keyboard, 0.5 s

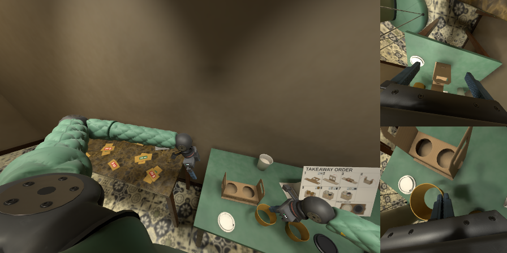R 418 734 239, -28 91 30, 87 11 48, 3. L 33 641 419, 33 94 -7, 21 0 98, 110. Base. Camera 875, 0 63 78, 100 0 0

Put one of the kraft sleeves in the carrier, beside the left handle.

R> a61 r31 w86 e17 x3 L> f1 w1
